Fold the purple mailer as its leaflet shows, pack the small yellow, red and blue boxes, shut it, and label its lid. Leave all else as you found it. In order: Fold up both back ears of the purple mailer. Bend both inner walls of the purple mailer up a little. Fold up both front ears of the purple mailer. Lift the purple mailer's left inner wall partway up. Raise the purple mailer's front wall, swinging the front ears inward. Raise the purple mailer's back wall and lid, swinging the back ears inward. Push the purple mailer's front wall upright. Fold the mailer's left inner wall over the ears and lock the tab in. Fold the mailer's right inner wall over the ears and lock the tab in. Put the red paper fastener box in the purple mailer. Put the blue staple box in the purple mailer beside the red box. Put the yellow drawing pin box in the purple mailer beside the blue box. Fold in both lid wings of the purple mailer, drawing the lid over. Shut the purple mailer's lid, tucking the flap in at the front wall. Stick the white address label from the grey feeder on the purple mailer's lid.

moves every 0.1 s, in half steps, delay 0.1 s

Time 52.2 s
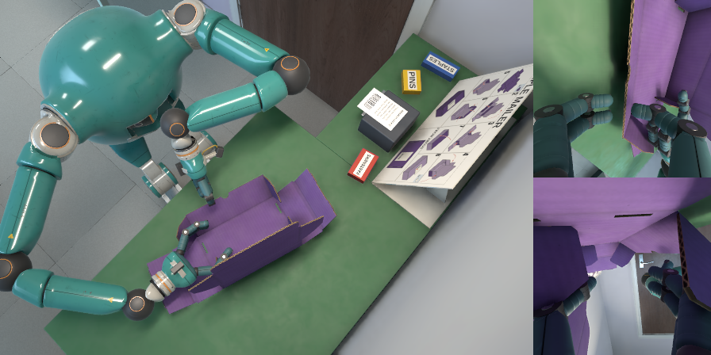C571 R459771304572516568433493574072t500455645i512544646m488544646e347746283 L453777332521580444538441429022t500520630i512481631m488481631e509732397

L515526472494502499500t500499499i500501499m500501499e504514503
L517528471494500497500t500495497i500505498m500504498
L514522476496500497500t500499501i500502501m500502501
L509514483496500497500t500497501i500504501m500504501
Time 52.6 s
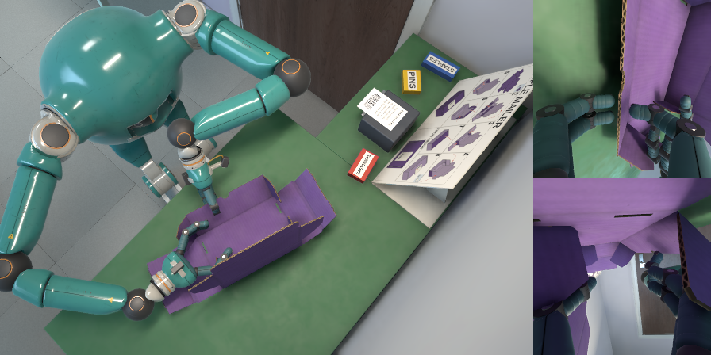C571 R459771304572516568433493574072t500455645i512544646m488544646e347746283 L456782327522578441536438431014t500516627i512485629m488484629e510735397

Lt500498502i500503501
Lt500497501i500503501m500504501
Lt500495497i500505498m500504498
Lt500498500i500503500m500503500
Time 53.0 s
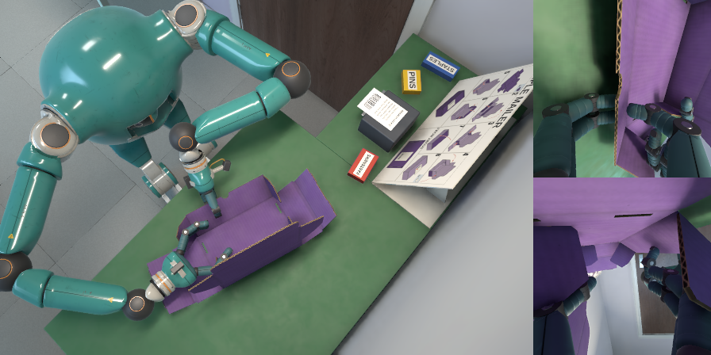C571 R459771304572516568433493574072t500455645i512544646m488544646e347746283 L457783326522577441536437431008t500513629i512488631m488488630e509736396

Lt500497500i500505500m500505500
Lt500498502i500504501
L500502498t500497501i500505501m500504501
Lt500496500i500499500m500499500
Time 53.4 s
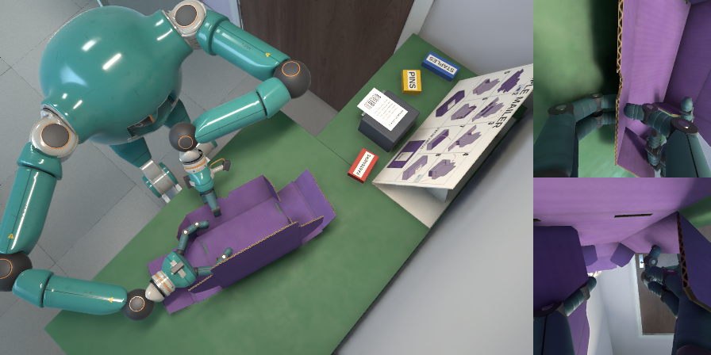C571 R459771304572516568433493574072t500455645i512544646m488544646e347746283 L457783326522577441536437431001t500510630i512492631m488492631e509736396

Lt500497498i500503498m500503498
Lt500491493i500508494m500509494
Lt500485488i500515491m500515491
Lt500484487i500515490m500515491
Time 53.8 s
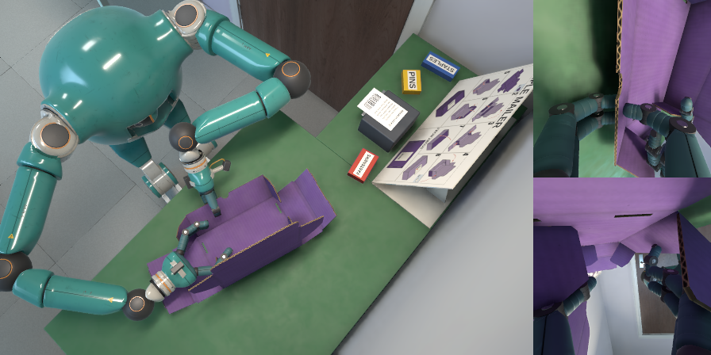C571 R459771304572516568433493574072t500455645i512544646m488544646e347746283 L457783325523577440536437431000t500509629i512493630m488492630e509736396

Lt500483487i500515491m500515491
hold
hold
hold
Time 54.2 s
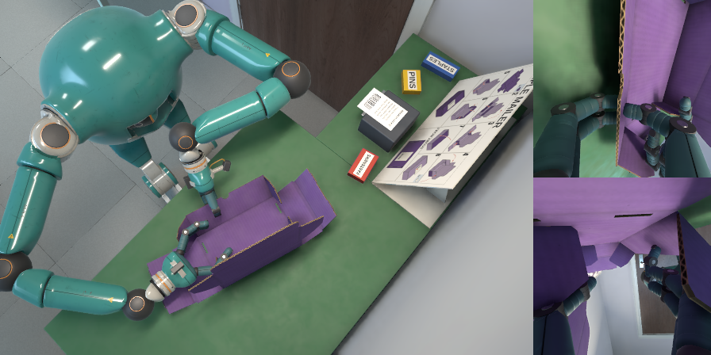C571 R459771304572516568433493574072t500455645i512544646m488544646e347746283 L457783325523577440536436432000t500509629i512494630m488493630e509736396

R499508504513498506500
R499502504521498510500 L497504504502498502500
R499500506526496513500 L495504507502494502500
R498498510532494516500 L492504509502492500500
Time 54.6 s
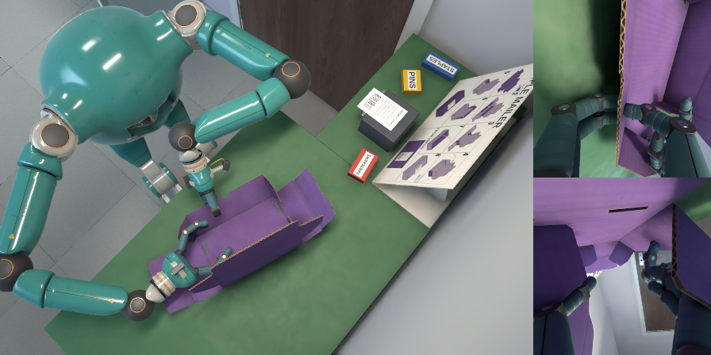C571 R459769305570513570432483572072t500455645i512544646m488544646e348746283 L456783326523577440537436433000t500509629i512494630m488493630e509736396

R500498510535494520500 L492504509502492500500
R504498511537494523500t500499500 L492504511502490502500
R506500513535494522500t500499500 L490504510502488502500
R506502513532496524500 L488504512502486500500
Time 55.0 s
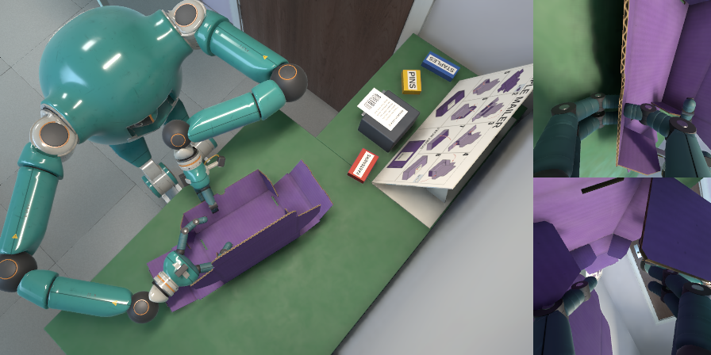C571 R460765307567509574433463565071t500456646i512544646m488544646e350745283 L455782328527577442541436435000t500509629i512494630m488494630e507736394

R508506514530500526500e514494498 L490504512502486500500
R512508514528502525500e514492498 L490506510502486502500
R512512514524502524500t500498499e508498499 L492506511502486502500
R510516514522502524500e506506499 L492506511502488500500
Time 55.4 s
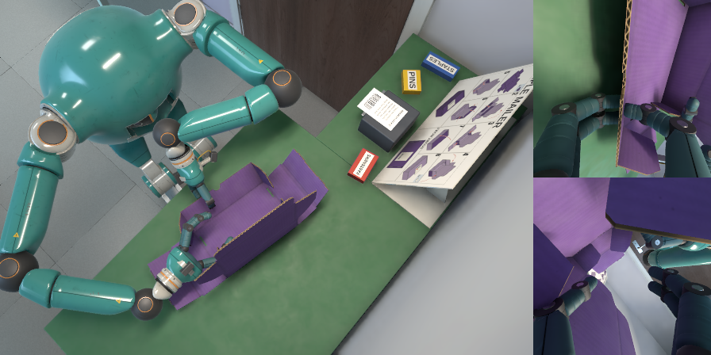C571 R462762309566509575442443558071t500456646i512544646m488544646e353742283 L452782331533577445548436440000t500509629i512494630m488494630e503736389

R508518514517502521500e506504499 L492504509502490500500e488490488
R506522513515502517500t500497499e506504499 L495504507502492502500e487482492
R504522511t500496499 L497504506502494502500e494480497
R503524509513500508500 L499504504502494502500e494484497
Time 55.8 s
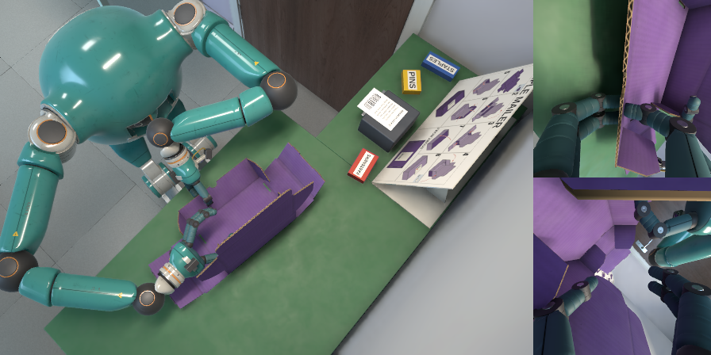C571 R464762311566513574449436557070t500457645i512544646m488544646e354740283 L451782332536577447551436442000t500509629i512494630m488494630e501733387

Rt500496500 Lt500482485e494492497
Rt500496500
Rt500496500
Rt500496500
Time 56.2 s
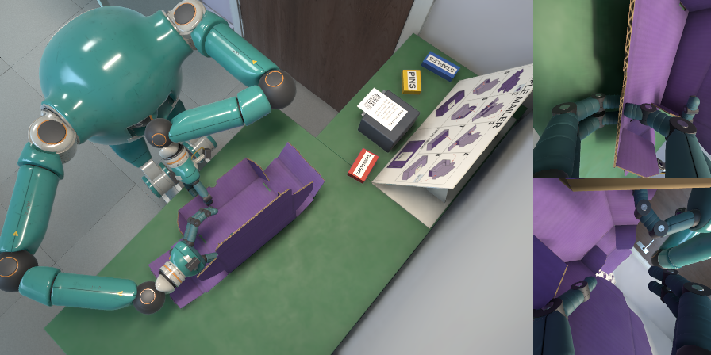C571 R464762311566514574450435558072t500455645i512544646m488544646e354740283 L450782332537577447552436443000t500509630i512495630m488493630e500732387

L502504502504500503500
L502500498504510511500
L505496495506520521500
R499524504512500502500t500498499 L508494491511518528500
R497526504510500500500 L510492490515512533500
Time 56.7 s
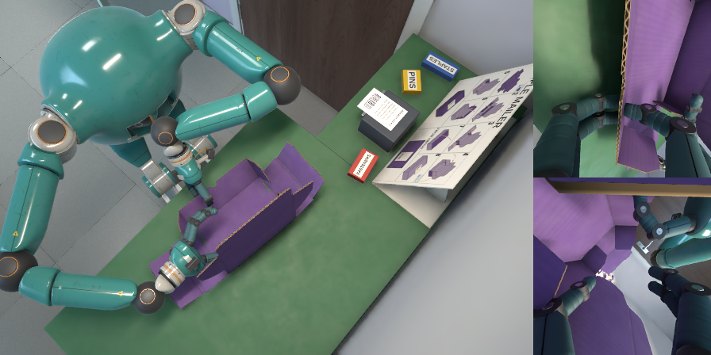C571 R464762311566514574450435558073t500454646i512544646m488544646e354740283 L451782332527580447551441438000t500509629i512494630m488494630e505732391

R497528504505500495500 L511492486516510535500
R495530503500500490500 L513492482518508538500
R496532501494500487500 L516492480517506540500e521514530
R494534497489500482500 L516494480516506539500i500513493
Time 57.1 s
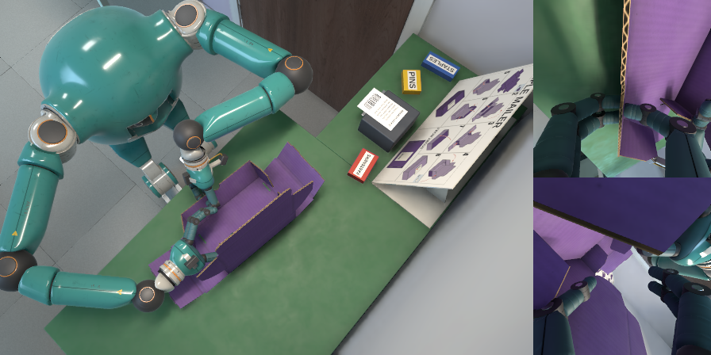C571 R464763312567515572446443562072t500455645i512544646m488544646e352740283 L452780330498590457559467427000t500508629i512494629m488494631e512736401

R495536495485500479500 L515498482510504534500
R497536495484500477500 L511500486503504527500
R497536491484502477500 L508502489501502516500
R497534491485502479500 L505502493i500513494m500516487
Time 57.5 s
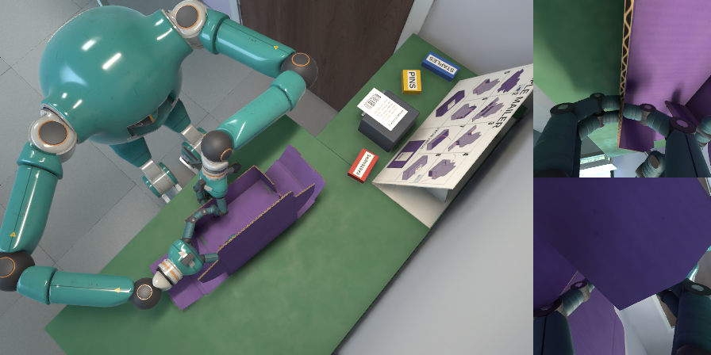C571 R463767311570515569438466571072t500455645i512544646m488544646e350743283 L454779327477590464562485423000t500508629i512493629m488493632e515741404

R497530491487502482500 L503504494
R497528491489500484500 L503504496
R499524492490500486500
R502522490494502489500
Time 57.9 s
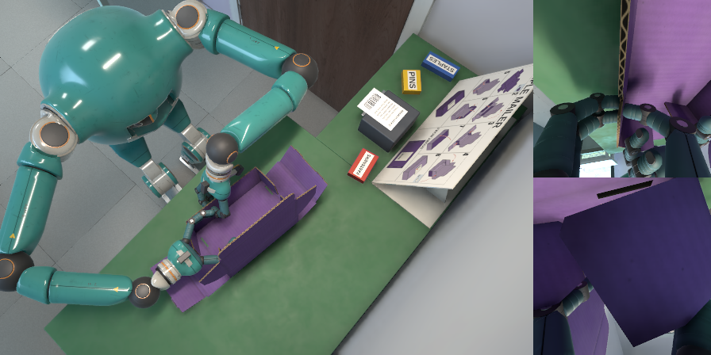C571 R463770311573515567434487574073t500454645i512544646m488544646e348746283 L455779326477590464562485423000t500508629i512494629m488493632e515741404

R501522494499500494500
Rt500499500
Rt500500501
R500522498505500495500 Lt500483486i500512495m500516486
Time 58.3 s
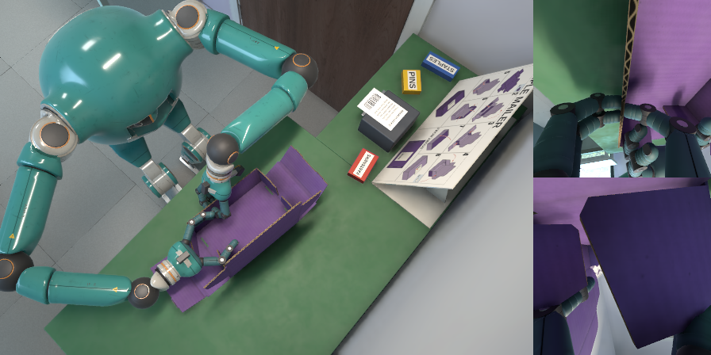C571 R463770310573516566435491575075t500453645i512545646m488544646e348745283 L455779326477590464562485423000t500508629i512494629m488493632e515741404

Rt500501500
hold
Rt500502500i500497500m500497500
R503522494t500506500i500494500m500495500 L500506500
